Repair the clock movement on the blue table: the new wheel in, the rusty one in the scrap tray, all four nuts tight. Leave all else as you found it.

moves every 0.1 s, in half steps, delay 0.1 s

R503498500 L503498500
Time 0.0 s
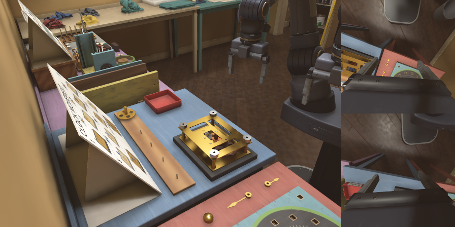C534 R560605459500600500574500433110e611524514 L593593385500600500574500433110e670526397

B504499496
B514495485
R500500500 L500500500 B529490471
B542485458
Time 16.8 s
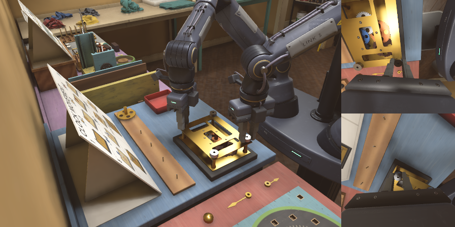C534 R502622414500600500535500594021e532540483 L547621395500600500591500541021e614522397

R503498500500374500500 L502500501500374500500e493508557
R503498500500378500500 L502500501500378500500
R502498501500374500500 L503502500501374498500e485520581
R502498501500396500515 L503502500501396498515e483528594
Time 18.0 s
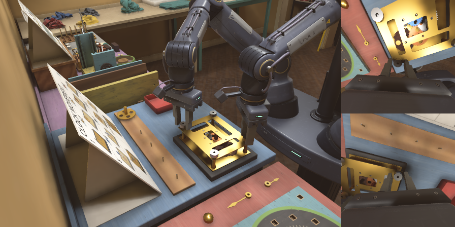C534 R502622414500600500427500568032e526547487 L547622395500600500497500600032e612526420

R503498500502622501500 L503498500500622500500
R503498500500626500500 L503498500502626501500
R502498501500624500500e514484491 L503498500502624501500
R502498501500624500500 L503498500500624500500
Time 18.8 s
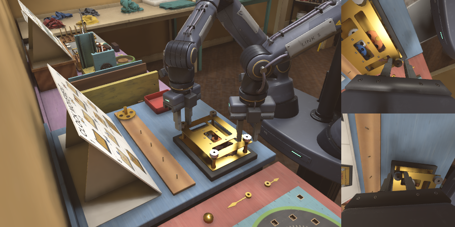C534 R502622414501600500581500558032e534539482 L547622395500600500599500483032e614522398

R502498501502624501500 L503498500500624500500
R503498500500622500500 L502498501500622500500
R503498500500626500500 L502498501500624500500e498504472
R502498501500626500500 L503500500500626500500
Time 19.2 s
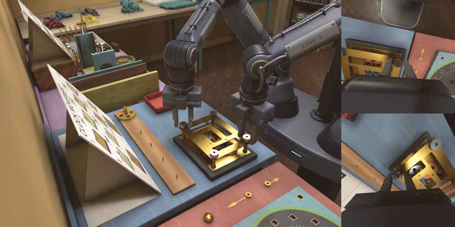C534 R502622414500600500596500474032e539536478 L547622395500600500549500413032e614522390

R502498501500624500500 L503500500500626500500
R503498500500624500500 L502498501500624500500
R503500500500624500500 L502498501500622500500
R502498501500626500500 L502498501500626500500
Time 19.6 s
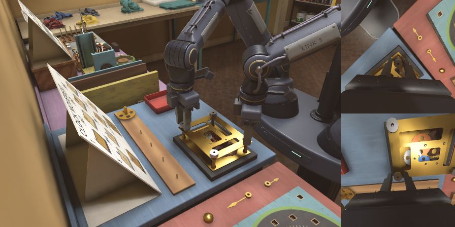C534 R502622414500600500539500408032e543533475 L547622395500600500463500407032e614523383

R502498501500626500500e513494485 L503500500500626500500
R500498500502624501500 L503500500500624500500
R502500501502624501500 L502500501500626500500
R503498500499622502500 L502498501500624500500
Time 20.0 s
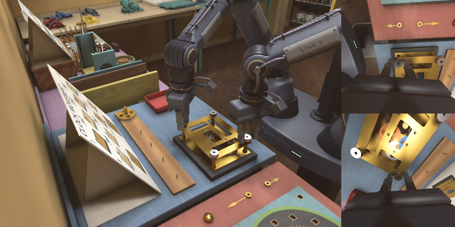C534 R502622414500600501452501412032e546532471 L547622395500600500404500472032e613525377

R503498500499624502500 L502498501500622500500e497506480
R502498501500624500500 L502498501502622501500
R502500501500624500500 L502500501502624501500
R502498501500626500500 L501500498500626500500
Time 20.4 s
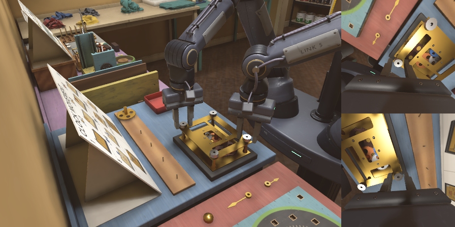C534 R502622414500600500402500482032e551530466 L547621395500600500418500557032e613526373

R503498500500624500500 L503500500500624500500
R502498501500608500500 L502498501500608500500
R502498501500560500500 L502498501500562500500
R502500501500520500500
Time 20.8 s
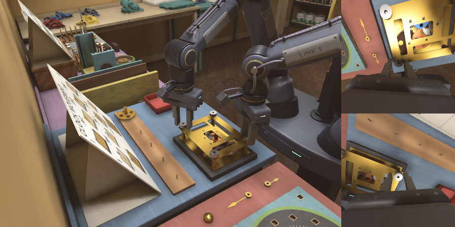C534 R502622414500600500419500558032e555529461 L547622395500600500484500599032e612529367

hold
hold
R502498501502500501468 L502498501500498500468
hold
hold
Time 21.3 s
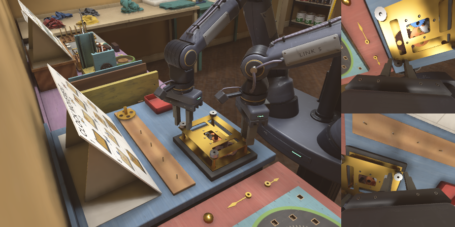C534 R502622414500600500421500561032e556529461 L547622395500600500487500599032e612529366

hold
hold
hold
R503498500498480499500 L502500501499482502500
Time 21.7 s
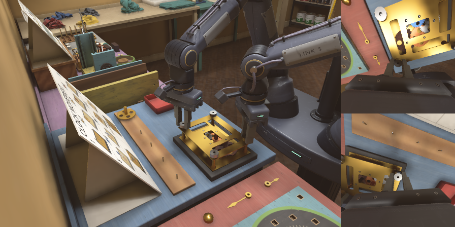C534 R502622414500600501421500561021e556529460 L547621395500600500486500599021e612529366

R503498500498434499500 L502500501499436502500
R502498501498394499500 L502500501500396500500
R502498501498380499500 L503500500500380500500
R502498501500376500500 L503500500500374500500
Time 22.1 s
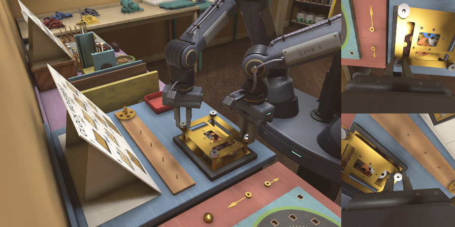C534 R502622414500600500401500513021e554529463 L547621395500600500439500579021e612528369

R502498501500376500500 L503500500500376500500e505488531
R502498501500376500500 L503500500500376500500
R502498501500376500500 L503500500500376500500
R502498501500376500500 L503500500500376500500
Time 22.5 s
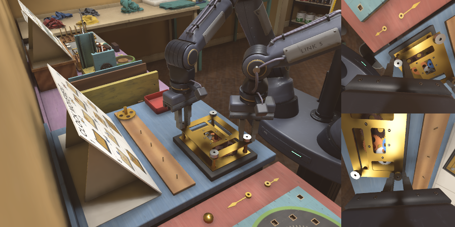C534 R502622414500600500428500430021e549530468 L547621395500600500400500502021e613525375

R502498501501376498500 L503500500500376500500
R502498501501374498500 L503500500498374499500
R502498501500378500500 L503500500498376499500
R502498501500378500500 L503500500500376500500
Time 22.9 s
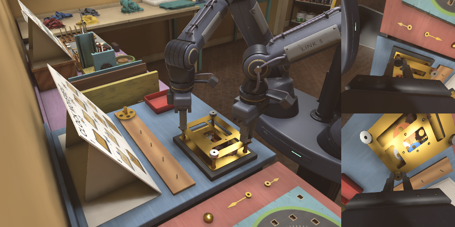C534 R502622414500600500510500400021e545532472 L547621395500600500437500423021e614524380

R502498501500376500500 L504500501500378500500
R503498500500376500500 L504500501500378500500e498494536
R503498500500376500500 L504500501501376498500
R503498500500376500500 L504500501501376498500
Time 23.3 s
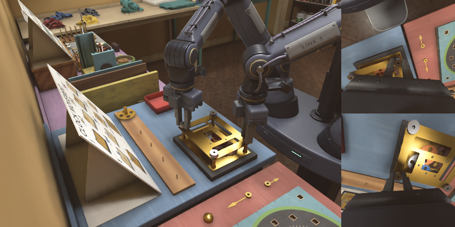C534 R502622414500600500584500446021e541534476 L547621395500600500521500402021e614523386

R503498500500378500500 L504500501500376500500
R503498500500376500500 L504500501500376500500
R503498500500376500500 L504500501501378498500
R503498500500376500500 L504500501500376500500
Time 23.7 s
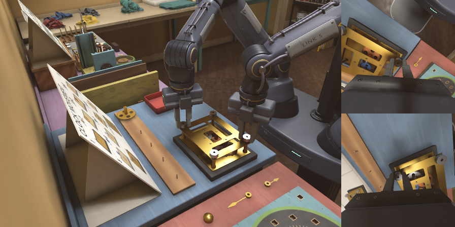C534 R502621414500600500595500531021e537536479 L547621395500600500589500454021e614522393

R503498500500374500500 L504500501500374500500e496504549
R503498500500376500500 L503500502500376500500
R503498500500376500500e475524517 L503500502500376500500
R503498500500376500500 L502500501500376500500
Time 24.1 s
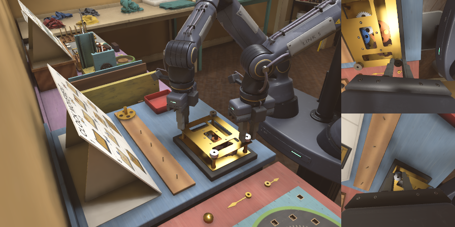C534 R502621414500600500535500594021e534540482 L547621395500600500591500541021e614522402

R503498500500374500500 L502500501500376500500
R503498500500374500500 L502500501500374500500
R503498500500376500500 L503502500500376500500
R503498500500396500514 L503502500500396500515e483526574
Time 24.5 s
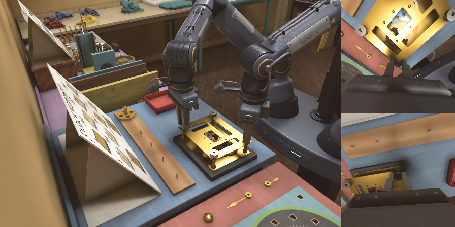C534 R502621414500600500449500586021e529544485 L547621395500600500524500597021e613524413

R502498501500440500511 L503500500500440500511
R502498501500480500500
L503502500500498500500
R503498500500500500500
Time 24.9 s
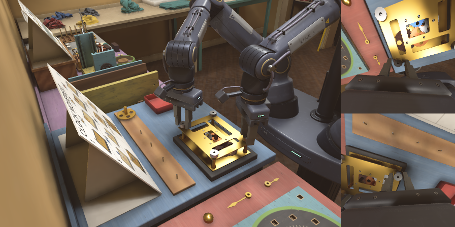C534 R502621414500600500420500561032e527546487 L547621395500600500487500599035e612527423

R503500500
R503500500500516500500 L503498500500516500500
R503500500500558500500 L503498500500556500500
R503498500500592500500 L501498498500592500500
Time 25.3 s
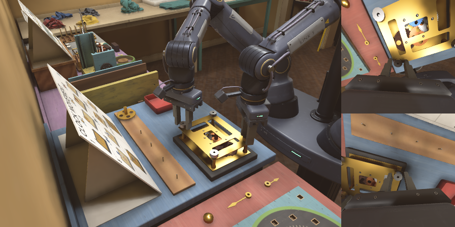C534 R502621414500600500426500567032e527546487 L547621395500600500495500600032e612527423

R503498500500608500500 L501498498500608500500
R502498501500592500468 L503498500500592500468
R503498500500552500500 L502498501500552500500
hold
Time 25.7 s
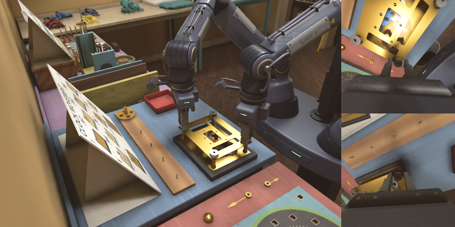C534 R502622414501600500485500599032e530543485 L547621395500600500559500581032e613524413

hold
hold
hold
R500498500500480500500 L503498500502482501500
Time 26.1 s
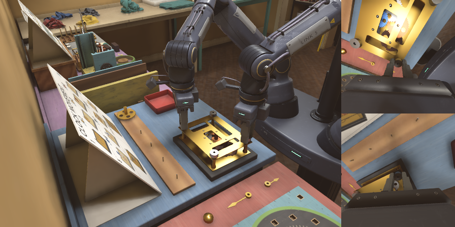C534 R503622414501600500487500599021e531542484 L547621395500600500561500579021e613524412

R500498500500436500500 L503500500500436500500
R502498501499396502500e478522513 L503500500500396500500
R502498501499380502500 L504500501498380499500e485528578
R502498501500394500500 L503498500500394500500e479542596
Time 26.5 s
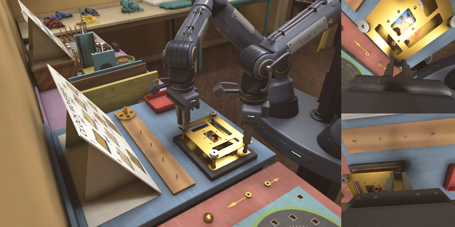C534 R502621414500600500439500580021e529544486 L547621395500600500514500599021e612525417

R503494500500442500500 L503494500500440500500e484536573
R503492500500482500500 L503492500
hold
hold
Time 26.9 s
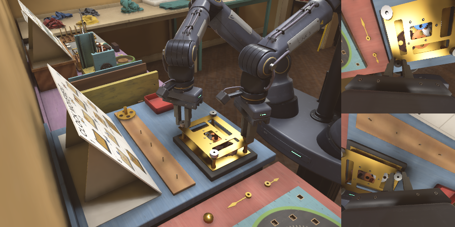C534 R502621414501600500415500552021e526547487 L547620395500600500476500597021e610531431

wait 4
R504498498
hold
hold
R503490500
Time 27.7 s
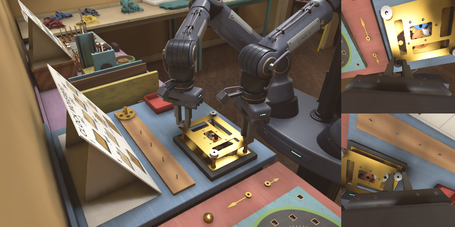C534 R503621414500600500415500552021e526547487 L547620395500600500477500597021e610531431

R503482500500502500500
R501478498499516502500
R501480498500534500500 L503498500
R499486502500564500500 L503490500e497504510
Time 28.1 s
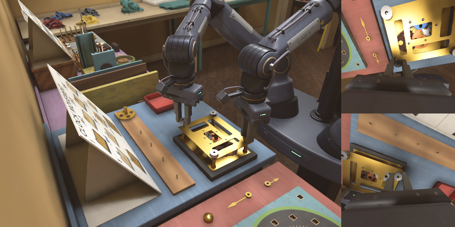C534 R502617414500600500419500559021e527546487 L547620395500600500477500597021e610531431

R495494504502592501500 L503484500500502500500e500508517
R487498508502608501500 L503480500500516500500e501506513
R478498509500616500500 L501482498500536500500
R473498510500618500500 L490486493500568500500
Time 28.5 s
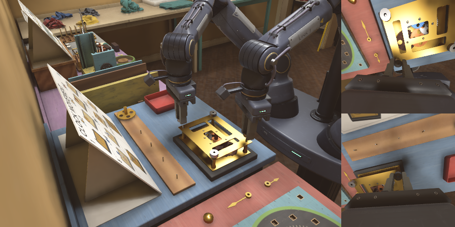C534 R500616415500600500474500596021e530543486 L547617395500600500484500599021e610532433

R471498513500616500500 L476494485500594500500
R468498514502618501500 L451498469500612500500
R468498514502618501500 L429498455502618501500
R469498512500618500500 L408498443502620501500
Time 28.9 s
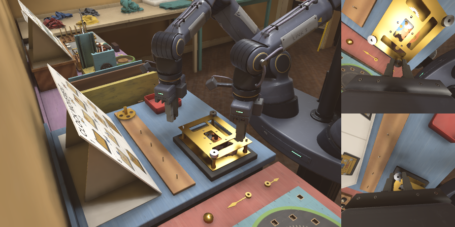C534 R493616418500600500555500583021e532541484 L539616391501600500551500586021e607529423

R468498514499618502500 L397498437500620503500
R472498514502618501500 L402500441500620503500
R477498511502618501500 L416498448502622501500
R485498507500616500500 L441498462502622501500
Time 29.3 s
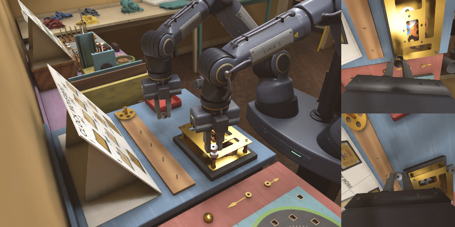C534 R487616421500600500599500513021e534539481 L519616378501600500599499516021e591534405

R491500506500618500500e504498488 L463500476500620503500
R498508503500614500500 L485510489500616503500
R502522501500604500500 L498522499499608502500
R503544500500582500500 L502544501500584500500
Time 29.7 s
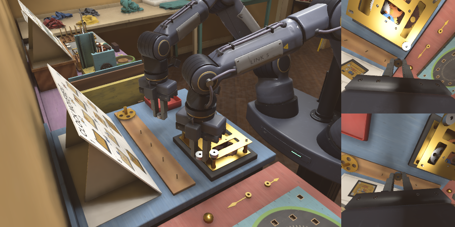C534 R484618421500600500577500436021e535538478 L512618374500600500577500436021e585538394

R503562500500554500500 L502562501500554500500
R502570501499526502500 L503572500500526500500
R502568501499510502500 L503568500500510500500
R502550501 L503550500
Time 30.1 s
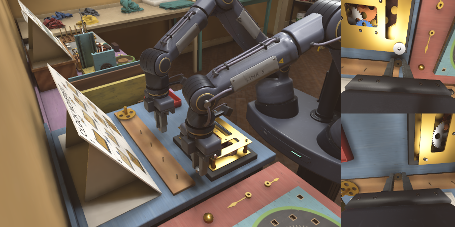C534 R485631421500600500551500414021e534540474 L512631374500600500551500414021e582540390

R502534501 L504534501
R503516500 L503516502
R503508500 L502508501
hold
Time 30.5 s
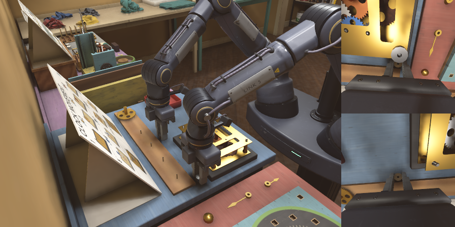C534 R484638421500600500550500414021e532542473 L512638374500600500551500414021e580543390

L503500500
hold
hold
R503498500500500500515 L503500500500500500515
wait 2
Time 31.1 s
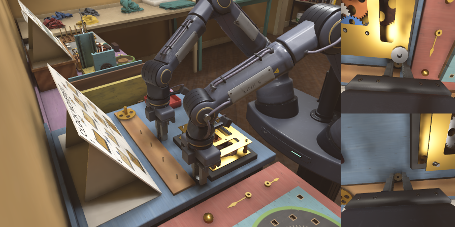C534 R484638421500600500550500414021e532542473 L512638374500600500551500414022e580543390

hold
hold
hold
R502488501 L502488501e500500507
R502470501 L502470501
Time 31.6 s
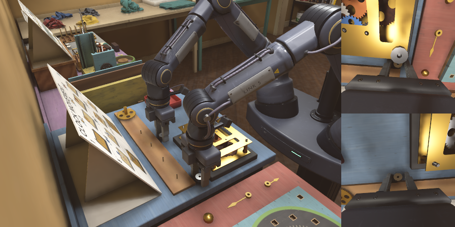C534 R485638421500600500550500414036e532542473 L512638374500600500551500414036e580543390

R503442500500508500500 L502442501500510500500
R503412500500524500500 L501412498500524500500
R503408500502550501500 L501406498499548502500
R503428500500580500500 L503428500500578500500
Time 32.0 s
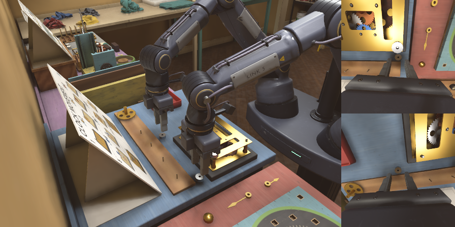C534 R484624421500600499540500408036e535539475 L511624374500600500540500408036e583540390

R507458500500602500500 L503458500500600500500
R516482502500610500500 L504482501500608500500
R536494504500614500500 L508494503500612500500
R559498511500616500500 L511498505500614500500
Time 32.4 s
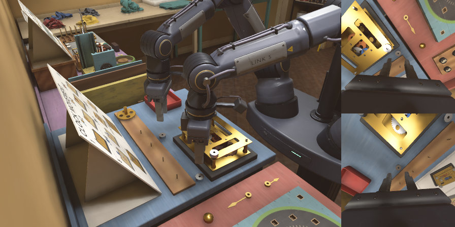C534 R487617422500600500469500405036e541535473 L512617374500600500470500405036e587537385

R581498515500618500500 L514500508500616500500e511496478
R595498515500618500500 L517498510500616500500e513494479
R601498515500616500500 L519498511500614500500e514496478
R604498517500618500500 L519500511502616501500
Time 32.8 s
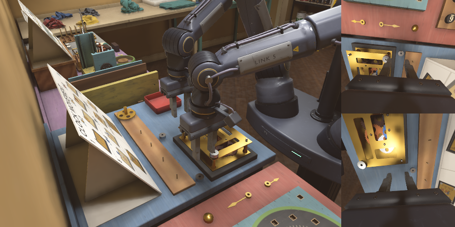C534 R504617424500600500408500461036e552527475 L515616376500600500409500459036e590536380

R597498517500614500500 L517498510502614501500
R588498515500612500500e544482532 L517498510500614500500
R569500511501594498500e542486514 L517498510500610500500
R546500509501564498500e554486480 L517500510500606500500
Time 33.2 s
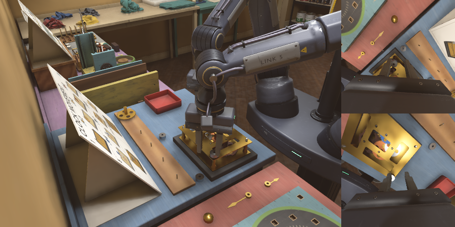C534 R523617428499600500408500539036e565522482 L518617378500600500407500538036e593536374

R528500503500538500500e562488459 L516500509500600500500
R513496499499518502500e542494469 L514498508500600500500
R506498502500506500500e515498486 L513498509500596500500
Re502500494 L510498507500574500500
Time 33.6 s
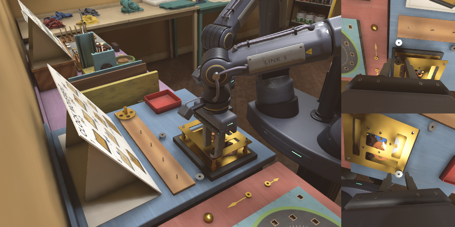C534 R527617428500600500420500560036e575520477 L521617379500600500457500590036e595536369

L506498505502548501500
R502498501500500500500 L504500501502522501500
L503500502500508500500
L502500501500502500500
